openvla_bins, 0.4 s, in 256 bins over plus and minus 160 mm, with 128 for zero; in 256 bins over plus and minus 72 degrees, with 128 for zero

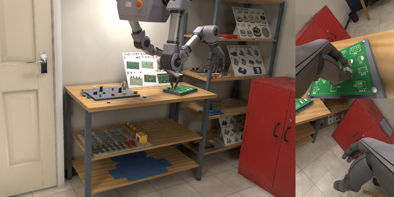R 386 -180 1750, -17 98 9, 68 5 73, 60, tips 15 9 125, 24 84 126, 5 84 125, -14 85 122, -36 84 110. L 206 -95 2276, 0 96 26, -94 -9 33, 0, tips 15 -38 124, 21 -55 125, 5 -45 63, -12 -43 56, -28 -40 51. Base. Camera 564, 6 -96 -27

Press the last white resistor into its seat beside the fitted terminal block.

128 128 128 128 128 128 160 128 128 128 128 128 128 128 128 128 128 128 128 128 128 128 127 132 129 128 128 128 0 127 126 127 128 131 126 128 128 128 128 128 128 128 128 128 128 128 128
